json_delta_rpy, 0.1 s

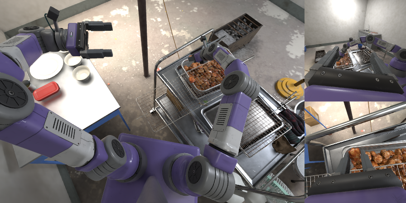R 710 -129 156, 45 37 -81, 63 -78 -1, 33. L 384 224 554, 27 -96 -7, -96 -26 -12, 94. Camera 29 11 928, 39 7 -92, 18 -98 0

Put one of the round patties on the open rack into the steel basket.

{"right": {"grip": 0.33}}
